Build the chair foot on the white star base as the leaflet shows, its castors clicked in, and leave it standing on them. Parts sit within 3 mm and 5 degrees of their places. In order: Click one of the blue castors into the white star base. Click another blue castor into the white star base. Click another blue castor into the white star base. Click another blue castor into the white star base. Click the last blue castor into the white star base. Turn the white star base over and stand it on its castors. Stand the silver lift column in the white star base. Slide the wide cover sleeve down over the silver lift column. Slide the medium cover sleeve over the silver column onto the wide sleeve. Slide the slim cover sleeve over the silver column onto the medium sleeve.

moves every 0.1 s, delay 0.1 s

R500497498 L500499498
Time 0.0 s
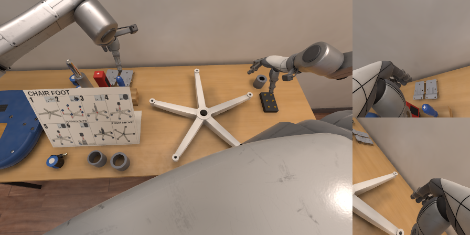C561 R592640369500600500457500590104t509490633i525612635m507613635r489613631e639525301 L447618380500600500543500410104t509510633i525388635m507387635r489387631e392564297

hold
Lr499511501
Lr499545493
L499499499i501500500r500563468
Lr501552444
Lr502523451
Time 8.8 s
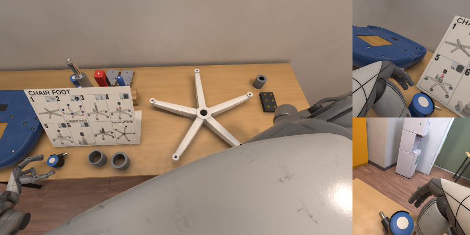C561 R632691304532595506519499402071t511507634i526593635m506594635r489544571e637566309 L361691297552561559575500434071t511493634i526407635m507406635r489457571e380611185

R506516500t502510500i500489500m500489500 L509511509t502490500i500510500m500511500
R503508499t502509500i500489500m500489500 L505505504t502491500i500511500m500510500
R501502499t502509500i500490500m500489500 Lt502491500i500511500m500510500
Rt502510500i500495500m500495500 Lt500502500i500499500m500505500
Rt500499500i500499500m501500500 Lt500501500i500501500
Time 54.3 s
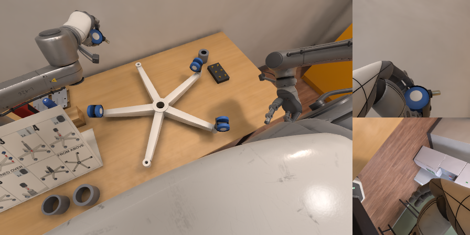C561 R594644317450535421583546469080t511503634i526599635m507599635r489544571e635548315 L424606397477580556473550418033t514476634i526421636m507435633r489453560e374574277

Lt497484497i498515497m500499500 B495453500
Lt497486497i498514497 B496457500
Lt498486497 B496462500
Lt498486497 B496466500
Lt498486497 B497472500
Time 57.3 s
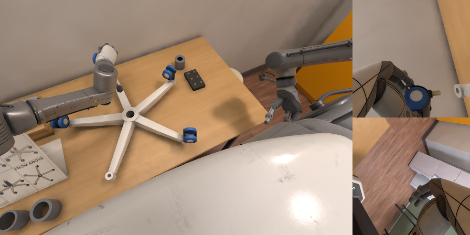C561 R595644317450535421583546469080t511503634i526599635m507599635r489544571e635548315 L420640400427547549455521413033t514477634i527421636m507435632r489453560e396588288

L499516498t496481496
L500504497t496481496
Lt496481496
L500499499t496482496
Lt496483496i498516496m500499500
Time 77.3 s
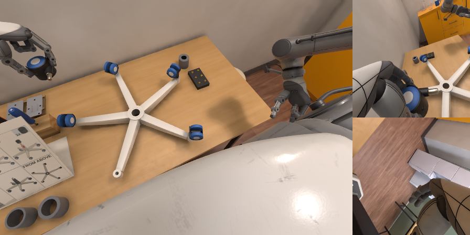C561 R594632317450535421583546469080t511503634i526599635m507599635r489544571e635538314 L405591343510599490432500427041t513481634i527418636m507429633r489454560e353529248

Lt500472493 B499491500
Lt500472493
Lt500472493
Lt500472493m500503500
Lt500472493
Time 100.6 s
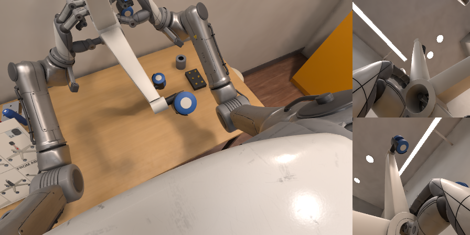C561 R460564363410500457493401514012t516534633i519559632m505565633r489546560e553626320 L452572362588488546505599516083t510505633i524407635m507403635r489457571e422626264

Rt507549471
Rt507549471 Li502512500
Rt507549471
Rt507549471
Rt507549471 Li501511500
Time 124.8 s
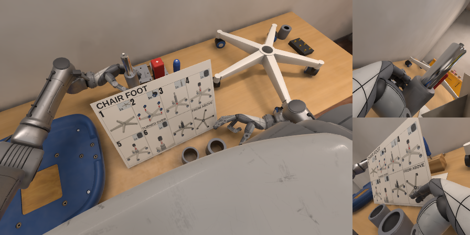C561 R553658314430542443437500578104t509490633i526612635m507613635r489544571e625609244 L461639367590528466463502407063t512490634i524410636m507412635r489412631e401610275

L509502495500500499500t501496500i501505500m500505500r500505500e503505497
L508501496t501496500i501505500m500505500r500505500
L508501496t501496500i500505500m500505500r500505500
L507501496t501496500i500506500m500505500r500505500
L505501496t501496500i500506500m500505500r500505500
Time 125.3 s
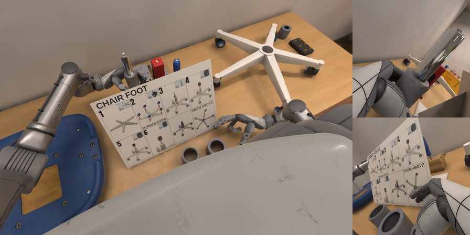C561 R553658314430542443437500578104t509490633i526612635m507613635r489544571e625609244 L466640365590528466463503407049t513484634i525418636m507420635r489419631e402612273

L504501497t501495500i500506500m500505500r500505500
L503500498t501495500i500506500m500505500r500505500
Lt501495500i500506500m500505500r500505500
Lt501495500i500506500m500505500r500505500
Lt501495500i500506500m500505500r500505500
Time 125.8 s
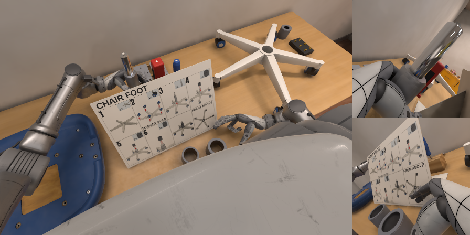C561 R553658314430542443437500578104t509490633i526612635m507613635r489544571e625609244 L468641364590528466463503407033t514477634i525428636m506428635r489427631e403612273

Lt501495500i500503500m500505500r500505500
Lt501495500i500500499m500505500r500505500
Lt501495500i500499500m500505500r500505500
Lt501495500m500505500r500505500
Lt501495500m500505500r500505500
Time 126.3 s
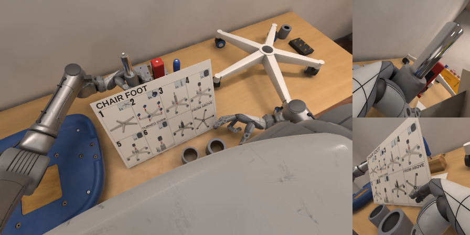C561 R553658314430542443437500578104t509490633i526612635m507613635r489544571e625609244 L468641364590528465463503407020t515469634i525430636m506436635r489436631e403612273

Lt501495500m500505500r500505500
Lt501496500m500505500r500505500
Lt500501500m500505500r499500500
Lt502480493i498513496m500505497r500504498
Lt505460481i497524491m499509494r500507497
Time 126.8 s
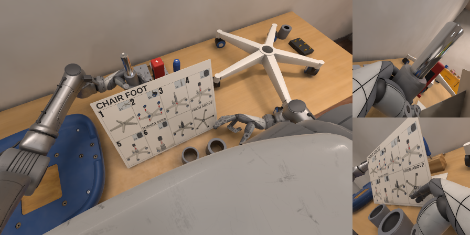C561 R553658314430542443437500578104t509490633i526612635m507613635r489544571e625609244 L468641364590528466463503407014t516466634i525430636m506443636r489440632e403612273

Lt508450468i496529486m499512491r500509496
L500499499t506456472i497522489m499509494r500509496
Lt505460475i497516493r500509496
Lt504461477i497513495m500504498
Lt504461477i498514495
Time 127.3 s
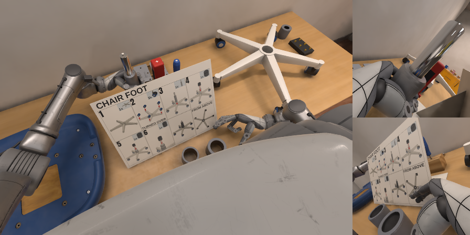C561 R553658314430542443437500578104t509490633i526612635m507613635r489544571e625609244 L468641364590527466464502407000t518455629i521442630m504452629r488444629e403612273

Lt504462477i501516494
Lt504461477
R498500498t501504501i500496501m500498500 Lt503461477i498515494
R491504491t501507501i500492501m500495500 Lt503462478i495512496m501504498
R483509484m500492500e495503492 Lt503462478
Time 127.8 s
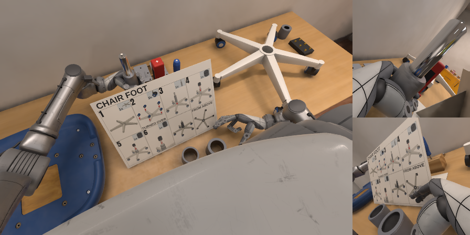C561 R553658313430542443437500578102t509492634i526610635m507612635r489544571e625610243 L468641364590527466464502407000t518454629i527443630m505453629r488444629e403612273

R479511481t501504500i500496500m500495500 Lt503463478i496514495m500505497
R480510482t501503500i500496500m500495500 Lt502463478i497516493m499505496
R484508485t501503500m500496500 Lt502463478
R488506489t500504500 Lt502464478
R493503494t500518501i499492501m500491500r500500498 Lt502464479i501517493
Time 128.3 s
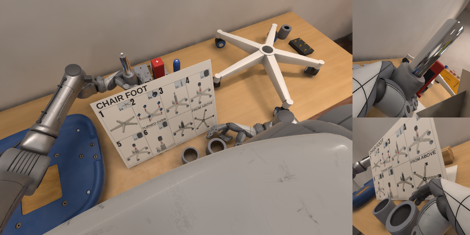C561 R544663306430542443437500578087t510499634i526601636m507603635r489544571e622611239 L468641364590527465463503407000t518454629i520442631m505454628r489446628e403612273

Rt500501500i500500499m500499500r500499501 Lt501464480
Rt499496499i500502499 Lt501464480
Lt501464479i503518492
Lt500464479
Lt500464479m500504497
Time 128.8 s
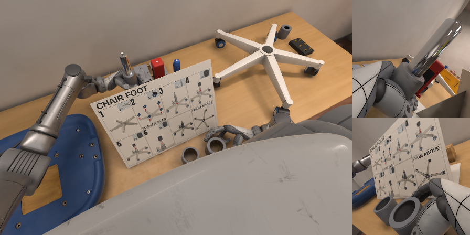C561 R543664305430542443437500578083t511501634i526601635m507601635r489543572e621612238 L468641364590527466464503407000t518454629i519442631m505454627r489447628e403612273

Rt501504500i500495500m500496500 Lt499464480i502517493
Rt501507500i500491500m500493500 Lt499465480m500505496
Rt502510500i500493500m500490500 Lt499464478m500501500r500505498
Rt501505500i500494500m500495500 Lt498463478i502517492
Rt500501500i500499500m500499500 Lt498464479
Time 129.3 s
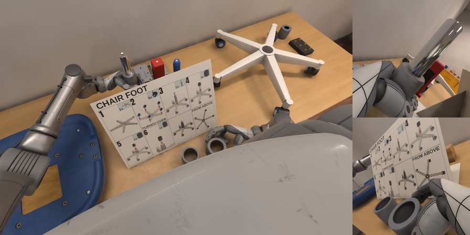C561 R543664305430542443437500578070t512507634i526593635m507594635r489543572e621612238 L468641364590527466464503407000t518454629i519442631m506454628r488448628e403612273

Rt500509500i500495500m500496499r500501498 Lt498464479
Rt501518499i499492500m500492499r500500497 Lt497464479
Rt501524498i499489500m500490499r500500497 Lt497464479
Rt501523498r500500497 Lt496464479
Rt501524498i499487500m500488499r500500497 Lt496464479
Rt501523498i499487499r500500497 Lt496464479
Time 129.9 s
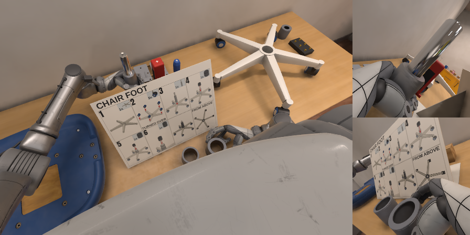C561 R543664305430542443437500578067t512509634i526592635m507593635r489543568e621612238 L468641364590527466464503407000t518454629i519443631m506454628r488448628e403612273

Rt501524498r500501497 Lt496464479
Rt501524498i499488499m499488498r500501497 Lt496464479
Rt501524497r500501497 Lt496464479
Rt501525497r500501497 Lt496464479
R500493498t501525497m500489498 L500492499t496464479
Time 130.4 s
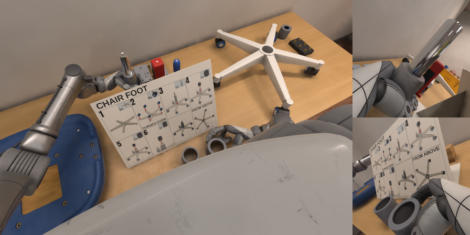C561 R543664305430542443437500578067t512509634i526591635m507592635r489544563e621612238 L468641364590527466464503407000t518454629i520443631m506454628r488448628e403612273

R500483498t501524497r500501498 L500481498t496464479
R500470499t501524497r500502499 L498465499501499501500t496464479
R500459499t501524497 L496450500501498501500t496464479
R500452498t501524497 L493443502501496501500t496464479e475484497
R499449498500500501500t501524497 L490440503501494500500t496464479e473481496
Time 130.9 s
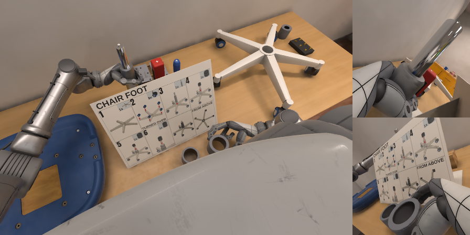C561 R543651304430543443437500578067t512509634i526591635m507592635r489547560e627605236 L467627364591527467465503406000t518454629i520443631m506454628r488448628e395609270

R499453498t501524497 L487440504500492500500t496464479i502518492
R499462498t501524497 L486439506500492500500t496464479
R500476498t501524497 L485440506500492501500t496464479i501517492
R500489499t501524498 L485439506501492501500t496464479i501516493
Rt501524498 L485441506501492500500t496464479i499514494
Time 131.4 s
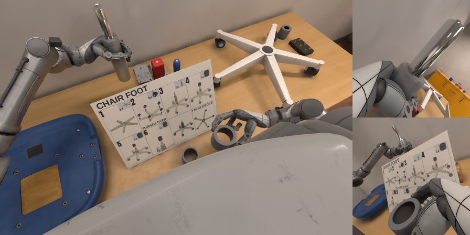C561 R543633304430543443437500578067t512509634i526591635m507592635r489547560e631599236 L461597368594526480479502402000t518454629i525443631m506454628r488447628e383598269

Rt501524497 L485443506501493500500t496465480i496505499m499502499r501506497e481470505
Rt501525497 L487450505500495501500t496465480i497506499
Rt501525497 L491460503t496466480i498513495m500503498
Rt501524497 L495474501t496467481i497517493m500504498r500504498
Rt501524497 L497486500t496467481i497515493
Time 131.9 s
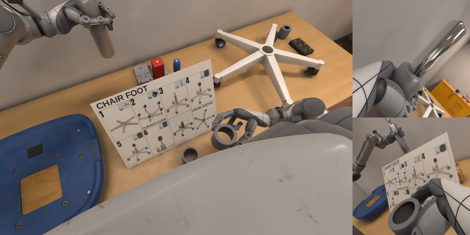C561 R543633304430542443437500578067t512509634i526591635m507592635r489547560e631599236 L455573372596525488487502401000t519452628i525441632m506454628r489448627e376586272

Rt501524498 Lt496467481r500503499
Rt501524498 Lt496467481i498515493m499503497
Rt501524498 Lt496467481i498513495m499504497
Rt501525497 Lt496467481i498514494
Rt501525497 L500498498501500502500t496467481i499516493
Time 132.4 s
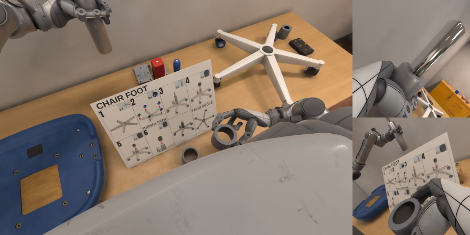C561 R543633304430542443437500578067t512508634i526591635m507592635r489547560e631599236 L455571372596525488487502401000t519452628i523441632m506455627r489448627e376586272

R500499498t501525497 Lt496467482i498515494m500504497
Rt501525497 Lt496467482
Rt501524497 Lt496467482m500504497
Rt501524497 Lt496467481i499517492m500504497
Rt501524497 Lt496467481
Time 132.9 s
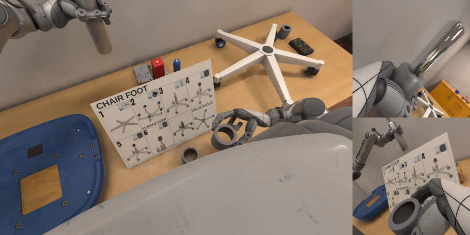C561 R543633304430542443437500578067t512509634i526591635m507592635r489547560e631599235 L455571372596525488487502401000t519453629i522441632m505456626r489448627e376586272

Rt501524497 Lt496467482i500518492m500504497
Rt501524498 Lt496467481i502520491 B499497500
Rt500524498 Lt496467481i500517493m500504497 B498491500
Rt500524497 Lt496467481i497511496 B497484500
Rt501525497 L503496499500500503500t496467481i497510496 B495478501
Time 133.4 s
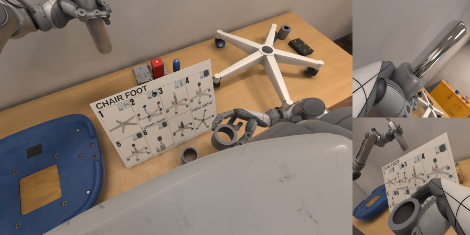C561 R543632304430542443437500578067t512508634i526591635m507592635r489547560e633599236 L455571372596525488487502401000t519453628i528444631m505456626r489447628e378586272

Rt500525497 Lt496467481i495506498m500505496 B493472501
Rt500525497 Lt496468482i497513495 B492466501
Rt500524497 Lt496468482i497515493 B491460500
Rt500524497 Lt496468482 B490454501
Rt500524497 Lt496468482i498516493 B488449501
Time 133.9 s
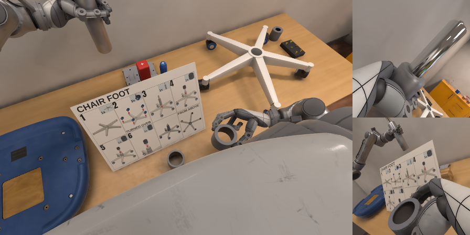C561 R543632304430542443437500578067t512509634i526591635m507592635r489547560e635599236 L455571372596526488487502401000t519452628i523441632m505457625r489448627e379585273

Rt500524497 Lt496468482i499517492 B487445501
Rt500524498 L501497498t496468482i499516493 B486441501
Rt500524498 Lt496468482 B486436501
Rt500525497 Lt496468482i498515494m500505496 B485433501
Rt500525497 Lt496468482i497513495 B484430501
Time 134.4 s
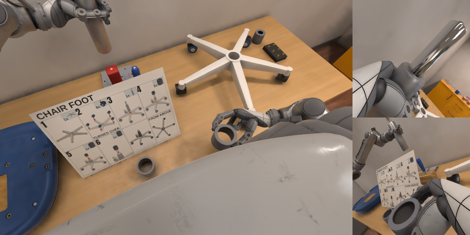C561 R543632304430542443437500578067t512508634i526591635m507592635r489547560e632599236 L455571372596526488487502401000t519452628i525442631m505457625r489448627e377585272

Rt500525497 Lt496468482i498514494 B484428501
Rt500525497 Lt496468482i498517492 B483426502
Rt500525497 Lt496468482i498515493 B483426502
Rt500525497 Lt496468482i499516493 B483425501
Rt500525497 Lt496468482i500519491 B483426501
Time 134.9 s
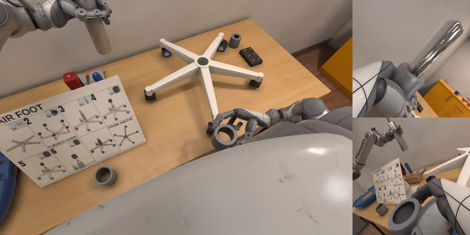C561 R543633304430542443437500578067t512509634i526591635m507592635r489547560e631599235 L455571372596526488487502401000t519452628i521441631m505457624r489449627e376585272

Rt500525497 Lt496468482i497512495m500505496 B483425501
Rt500525497 Lt496468482i496509497 B483426502
Rt500525497 Lt496468482i497511496 B484428501
Rt500525497 Lt496468482i497513494 B484432501
Rt500525497 Lt496468482i497515493 B485435501
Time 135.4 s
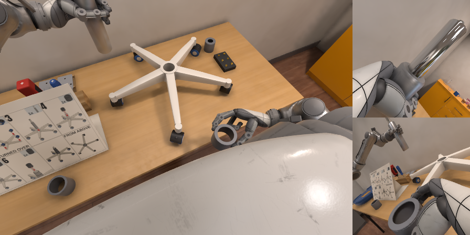C561 R543633304430542443437500578067t512509634i526591635m507592635r489547560e634599236 L455571372596526488487502401000t519452628i525441632m505457624r489448627e379585273

Rt500525497 Lt496468482i497514494 B486438502
Rt500525497 Lt496468482 B487441501
Rt500525497 Lt496468482i498515493 B488446501
Rt500525497 Lt496468482i498516493 B488451501
Rt500525497 Lt496468482 B490456501
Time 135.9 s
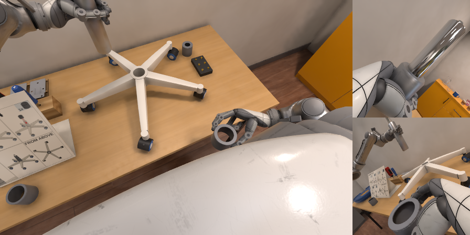C561 R542633304430542443437500578067t512509634i526591635m507592635r489547560e633599236 L455571372596526488487502401000t519452628i524442631m505458624r489448627e378585272

Rt500525497 Lt496468482 B491462500
Rt500525497 Lt496468482i500519491 B493467500
Rt500525497 Lt496468482i501520490 B494474501
Rt500525497 Lt496468482i499518491 B496480501
Rt500525497 Lt496468482i498515494r500503499 B497486500
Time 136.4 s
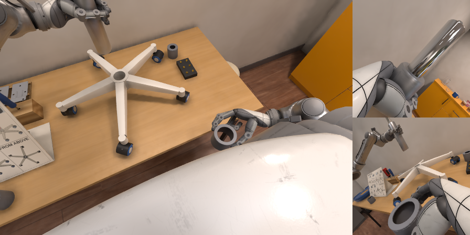C561 R542633304430542443437500578067t512509634i526591635m507592635r489547560e631599235 L454571372596526488487502401000t519452628i523442631m505458624r489449627e376585272

Rt500525497 Lt496468482i498513495 B498492500
Rt500525497 Lt496468482i496509497
Rt500525497 Lt496468482i497513494
Rt500525497 Lt496468483i497514494
Rt500525497 Lt496468482
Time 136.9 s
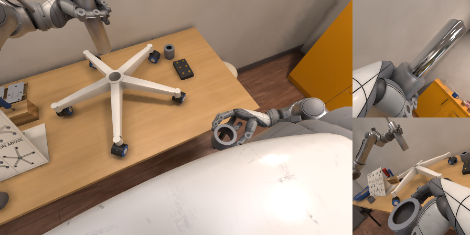C561 R542633304430542443437500578067t512509634i526591635m507592635r489547560e631599236 L455571372596526488487502401000t519452628i525442632m505458624r490448627e376585272

Rt500525497 Lt496468482
Rt500525497 Lt496468482
Rt500525497 Lt496468482
Rt500525497 Lt496468482
Rt500525497 Lt496468482
Rt500525497 Lt496468482
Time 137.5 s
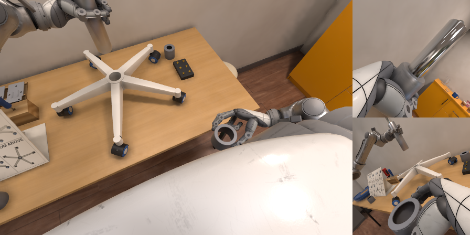C561 R543633304430542443437500578067t512509634i526591635m507592635r489547560e631599235 L455571372596526488487502401000t519452628i525442632m505458624r490448627e376585272

Rt500525497i500489499 L499500498t496468482r499504498
Rt500525497 L496509499t496468482
Rt500524497 L493522501500501501500t496468482
Rt500525498 L491535502500503500500t496468482m500504497
Rt500525498 L491544502500504499500t496468482
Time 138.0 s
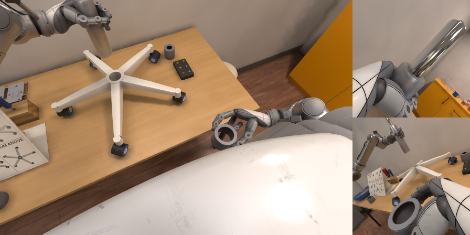C561 R543633304430542443437500578067t512509634i526591635m507592635r489547560e631599236 L453580373596525486485502401000t519452628i525442632m505458624r488449627e379590271

Rt500525498 L493546502500504499500t496468482
Rt500525497 L495542501500503499500t496468482
Rt500525497 L498533499t496468482
Rt500525497 L499523498t496468482
Rt500525497 L499510498t496468482
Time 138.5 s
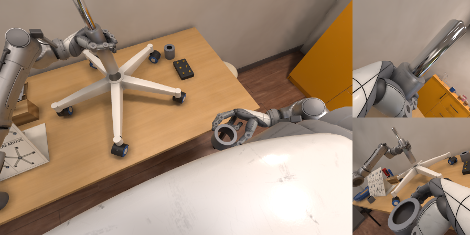C561 R543633304430542443437500578067t512509634i526591635m507592635r489547560e631599235 L451601374596522482481502402000t519452628i525442632m505458624r488449627e386600270

Rt500525497 Lt496468482
Rt500525497i499489499 L500497498t496468482
Rt500525497 Lt496468482i497514494
Rt500524497 Lt496468482m500504498
Rt500524497 L499497499501500502500t496468482
Rt500524498 L499501499500500502500t496468482
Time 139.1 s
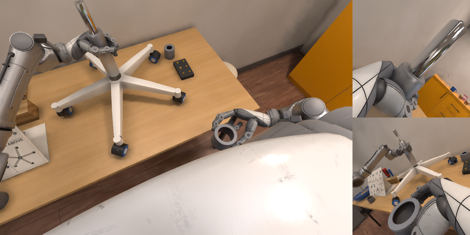C561 R543633304430542443437500578067t512509634i526591635m507592635r489547560e631599235 L451602374596522482481502402000t519452628i526442632m505458624r488449627e386601270

Rt500525498 L500508499499500503500t496468482m500504497
Rt500525498 L500511498t496468482
Rt500525497 L500507498t496468482
Rt500525497 L499505498500500502500t496468482
Rt500525497 L499505498t496468482
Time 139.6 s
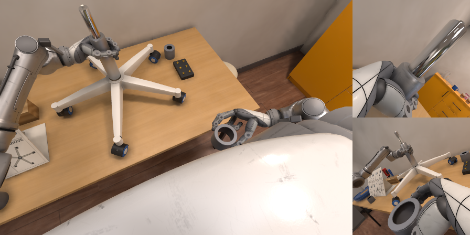C561 R543633304430542443437500578067t512509634i526591635m507592635r489547560e631599235 L451607374596523482481500402000t519452628i526442632m505458624r488449627e388602270

Rt500524497 L500505498t496468482
Rt500524497 L500501499t496468482
Rt500524497 Lt496468482
Rt500525497 Lt496468482
Rt500525498 Lt496468482
Rt500524498 L499502498t496468482
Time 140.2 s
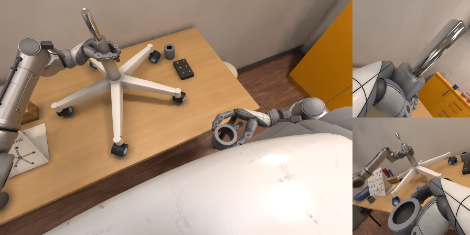C561 R543633304430542443437500578067t512509634i526591635m507592635r489547560e631599235 L451609374596523482481500402000t519452628i526442632m505458624r488449627e388602271

Rt500524498 L499510498t496468482
Rt500525497 L499517498t496468482
Rt501525497 L499521499t496468482e507505502
Rt501525497 L499519499t496468482e506504502
Rt501525498 L500514498t496468482e505503502
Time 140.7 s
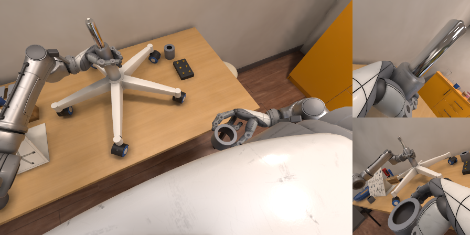C561 R543633304430542443437500578067t512509634i526591635m507592635r489547560e631599235 L451618374596523482481500402000t519452628i526442632m505458624r488449627e391605270

Rt501524498 L500506498t496468482e503501502
Rt501524498 Lt496468482r501503499e500498502
Rt501525497i498489499 L499499498t496468482
Rt501525497 Lt496468482
Rt501525497 Lt498469484m500503498
R493494504t501525498m500489499 L500500499500500499500t497485494i498507498m500502499r500501499
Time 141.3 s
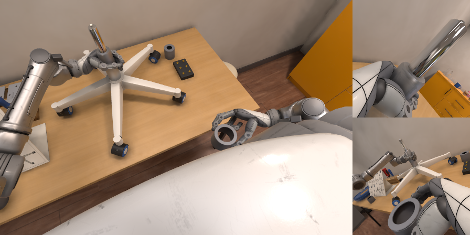C561 R543633304430542443437500578067t512509634i525591635m507592635r489547560e631599236 L451621374595524482481500402000t519452628i526442632m505458624r489448627e392606271

R483486512t501524498 L500499499t500500499i500499500m500500499r499500500
R471477522500499500500t501524498 L499499499t500500499m500499500r500499500
R461470529500497500500t501524497 L498499499
R456465534500497500500t501525497 L496498499t500500501i500500499m500498500r500499500
R454463535501497500500t501525497 L493497499t500502501i500499500m500496501r500497500
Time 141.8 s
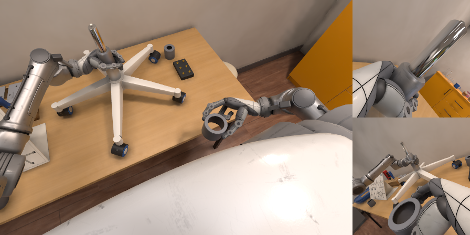C561 R530623315432542440434500575067t512509634i525591635m507592636r489547560e631604258 L450621374596523482481500402000t518454628i526440632m505457624r489447627e392606271

R454463534501497500500t500524497e484515573 L489496500t499507502i501494501m500490504r500492501
R454464534500497500500t500524497 L483495501t497518504i501485503m500479507r500484503
R454464534500497500500t500524497 L477494503t495525505i500479503m501468509r500482503
R453463535501497500500t500524497 L473493504t495528503i498479502m501477506r500480502
R453464534501497501500t500524497 L467491505t496527500m501479504r500486500
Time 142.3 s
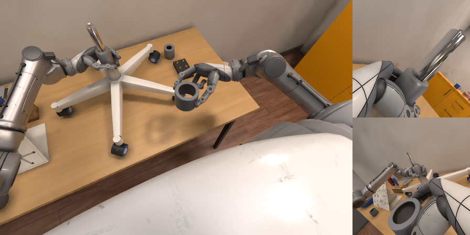C561 R507605333436542436429501571067t512509634i525591635m507593636r489547560e621608296 L443619375596523482481500402035t514476633i527421635m506429633r489425631e391603272

R453464534500497501500t500524497e457499567 L458489505t498512500i499491500m500481501r500483499
R453464533500496500500t500524497e453495564 L451483504t499504500i500492500m500480499r500483499
R453463533500496500500t500524497 L448477503t500502500i500490500m500487499r500489500
R452463533501496500500t500524497 L451469491500499501500t499505500i500490500m500493500r500493501e478475498
R452464532501496500500t500524497 L459465473500496502500t499509500i500490500m500495501r500494501e464488470
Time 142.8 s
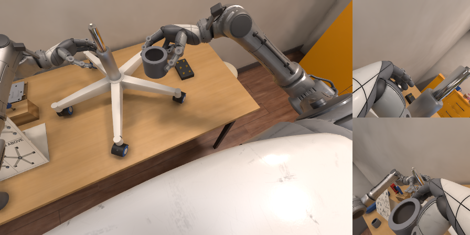C561 R484587351441542431424501565067t512509634i525591635m507593636r489547560e598604329 L421611378596523482482500402077t511495634i525403635m506401634r489402631e384592276

R451464530501496500500t500524497 L464465456499494504500t498510500i500490500m500493501r500492500e458498447
R450463529500495500500t500524497 L469469446499493504500t498510499i500490499m500491500r500490500e461500438
R449465529500495500500t500524497 L472474443499493503500t499507499m500491500r500490500e466498436
R448467530501494501500t500524497 L473479443499493503500
R447473529501493501500t500524497 L473483441499492503500
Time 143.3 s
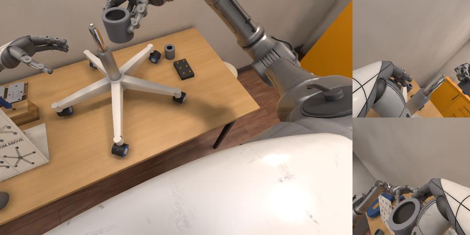C561 R459569368449542425418501557067t512509634i525591635m507593636r489547560e569590351 L403596356595529493493498400104t509509633i525388635m507389635r489388631e364590243

R446479525500492500500t500524497 L473486440499492503500
R457495516500493500500t500524497 L473489439499493503500
R476514506501496500500t500524497 L473492439499493504500
R493520501t500524497 L474496439499492504500e494479433
R500511500t500524497i500488499 L474498439499492504500
